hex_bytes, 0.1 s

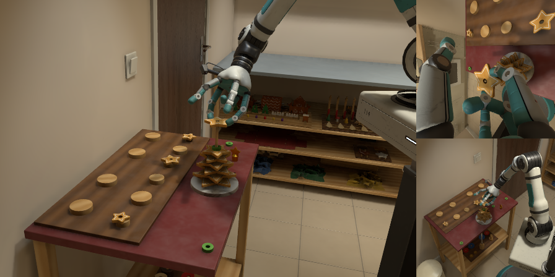R 46 357 1022, -36 75 -55, 83 53 19, 78, tips 0 -93 146, 26 -11 150, -12 -17 93, -17 21 150, -86 -28 147. Base. Camera 566, 1 38 92, 100 -4 0

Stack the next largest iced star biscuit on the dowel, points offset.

82683384880080080099D800800800800800800800800800800800800800800800800800800
